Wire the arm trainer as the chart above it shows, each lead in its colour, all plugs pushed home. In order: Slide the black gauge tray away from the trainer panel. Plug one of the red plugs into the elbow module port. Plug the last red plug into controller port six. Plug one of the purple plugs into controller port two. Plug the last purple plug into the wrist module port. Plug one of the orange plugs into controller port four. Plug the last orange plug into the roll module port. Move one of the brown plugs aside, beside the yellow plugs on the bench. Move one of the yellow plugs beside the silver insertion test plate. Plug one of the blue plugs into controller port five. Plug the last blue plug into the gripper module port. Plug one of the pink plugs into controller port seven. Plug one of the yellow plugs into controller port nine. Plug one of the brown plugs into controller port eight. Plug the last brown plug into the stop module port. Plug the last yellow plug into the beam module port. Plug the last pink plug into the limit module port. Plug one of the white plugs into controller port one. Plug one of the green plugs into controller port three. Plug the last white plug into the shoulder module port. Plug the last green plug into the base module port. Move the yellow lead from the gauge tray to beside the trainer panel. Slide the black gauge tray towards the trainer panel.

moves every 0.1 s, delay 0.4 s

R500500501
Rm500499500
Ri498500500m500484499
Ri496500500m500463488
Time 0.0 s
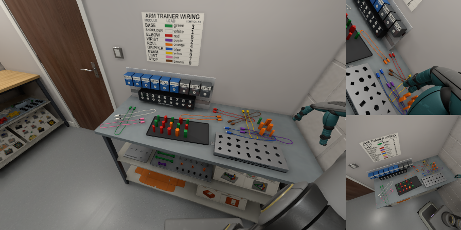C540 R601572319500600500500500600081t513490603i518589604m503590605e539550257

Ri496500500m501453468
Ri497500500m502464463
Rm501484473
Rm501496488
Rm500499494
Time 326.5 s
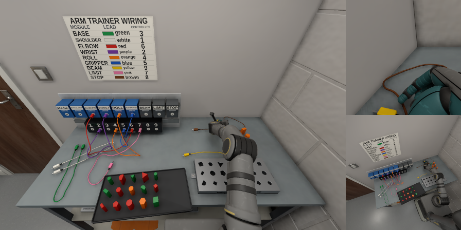C540 R583661426495560580600500506014t513521605i512558605m505536562e555594317

hold
hold
Rt499503500i500497500
Rt499506500i500495500
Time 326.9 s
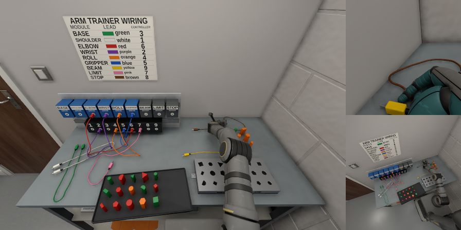C540 R583665429494560580600500507014t513521605i513558605m505536562e554601320

hold
Rt499505500i500494500
Rt499505500i500494500
Rt499505500i500494500
R500501500t499506500i501493500
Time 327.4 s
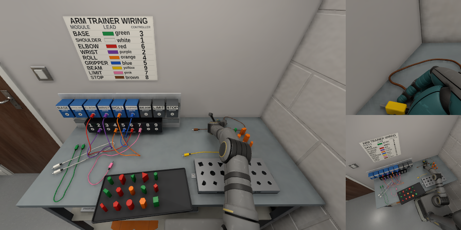C540 R583665429494560580600500507008t514525605i513554606m505536562e554602320

Rt500504498i501495498
Rt500509496i502490496m500500498
Rt500514494i502486493m501500497
Rt500515495i502487495
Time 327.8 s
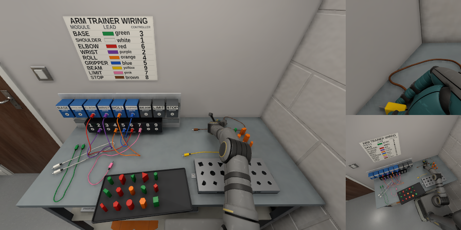C540 R583665429494560580600500507003t513528605i513551606m505536562e554602320

Rm500500497
Rm500500497
Ri502487495
hold
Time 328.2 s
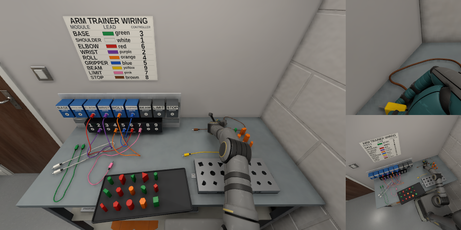C540 R583665429494560580600500507002t514529604i513549605m506537559e554602320

Rm500500497
hold
R499494500500499500500
R496483500500498500500m500500498
R485473497501495501500t500512496i502489496m500501498
R470468492501493501500t500508498i501493498
R456471486501491502500t500507498i501494498
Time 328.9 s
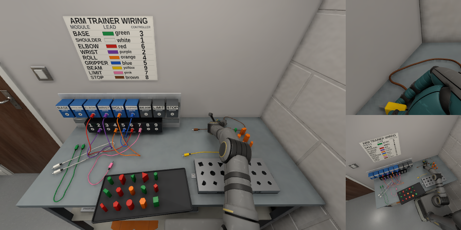C540 R583665429494560580600500507001t514529604i513549605m506537555e554602320

R447476479500492502500i501493498m500500501
R444482474499493503500t501509497i501491497
R443487470499494504500t501510497i502490497e489466482
R444490468499496505500t501512496i502488496m500500499e490470483
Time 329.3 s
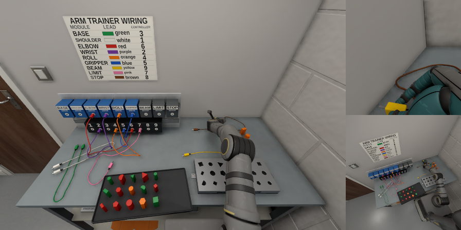C540 R575656427488559580599501514003t513528605i513549606m506538553e553592317

R444492466499497505500t501513496i502487495
R445493465499498504500t502514495i502486494
R446495462498499504500
R448496460498500504500
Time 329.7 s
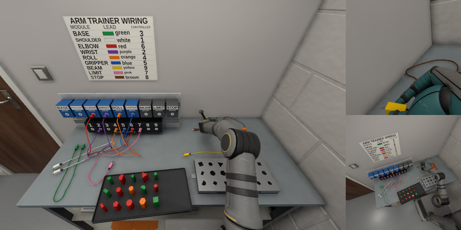C540 R556651419480559579598504521002t513529604i513549606m506538554e549580311

R448496459498500505500i502487495
R449496459499500505500
R448497459499500505500
R446498462499501505500
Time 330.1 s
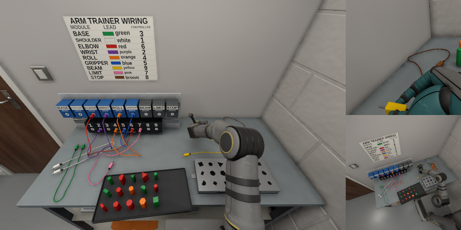C540 R538649407476559577597509523002t513529604i513549605m506538553e544572306

R444500465498501505500
R442502470498503505500
R440504473498504506500t501511496i502488496
R439507477498507506500t501507498i501492498
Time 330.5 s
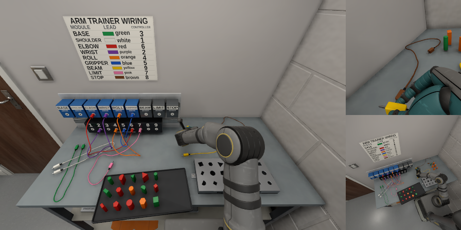C540 R523648395473558577596514523002t513529604i513549605m506538553e540568302

R438509482499510505500t501506498i501494498m500500501
R436510491499512503500i501493498
R436510501500515502500
R445508511500514501500m500500501
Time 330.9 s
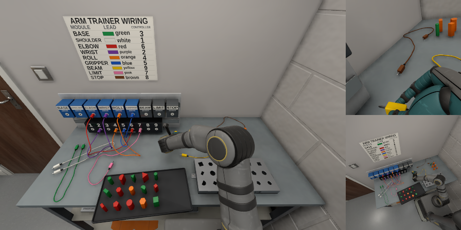C540 R501649385473557577596521518002t513529604i513550606m506538553e532568301

R462506519500511500500
R480503520500507500500t501508498i501491497
R492501514t501509498i502490497
R498500507t501507498i501491497m500500499
